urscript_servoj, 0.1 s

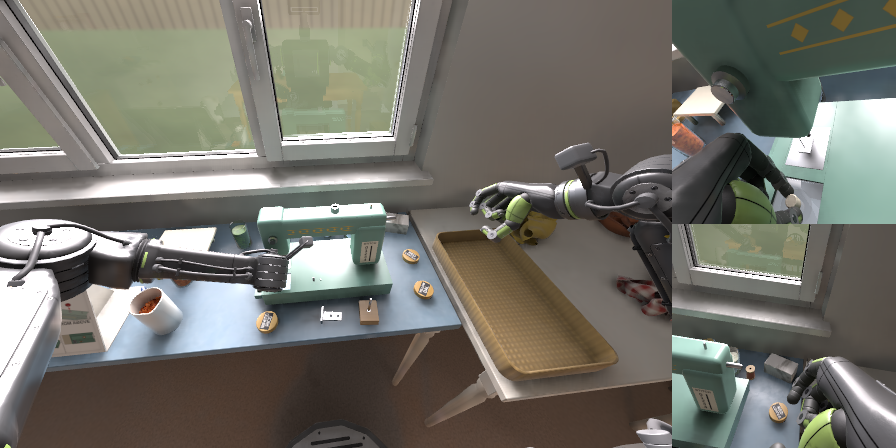R joints 12 65 20 123 -101 84 -132, 417 -328 320, 9 49 -87, 98 -18 0, 25, tips 17 19 106, 16 75 108, 6 43 74, -10 40 66, -21 39 60. L joints 88 26 -118 105 42 -78 137, 503 107 74, 12 -16 -98, -79 -61 0, 3, tips 15 -34 125, 16 -59 126, 7 -44 67, -10 -41 60, -21 -40 54. Torso joints 422. Base. Camera 105 -11 637, 73 -8 -68, -11 -99 0
servoj([0.2017, 1.1258, 0.3490, 2.1524, -1.7561, 1.4611, -2.2974]) # right
rq_move(189) # right
set_thumb([0.017, 0.019, 0.106]) # right
set_index([0.016, 0.075, 0.108]) # right
set_middle([0.006, 0.043, 0.074]) # right
set_ring([-0.010, 0.040, 0.066]) # right
set_little([-0.021, 0.039, 0.060]) # right
servoj([1.5335, 0.4485, -2.0592, 1.8365, 0.7298, -1.3573, 2.3948]) # left
rq_move(248) # left
set_thumb([0.015, -0.034, 0.125]) # left
set_index([0.016, -0.059, 0.126]) # left
set_middle([0.007, -0.044, 0.067]) # left
set_ring([-0.010, -0.041, 0.060]) # left
set_little([-0.021, -0.040, 0.054]) # left
set_torso([0.422])
set_base([0.000, 0.000, 0.0000])

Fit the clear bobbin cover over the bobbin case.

rq_move(187) # right
set_ring([-0.010, 0.040, 0.065]) # right
rq_move(253) # left
set_thumb([0.014, -0.034, 0.125]) # left
set_index([0.016, -0.058, 0.126]) # left
set_ring([-0.010, -0.042, 0.059]) # left
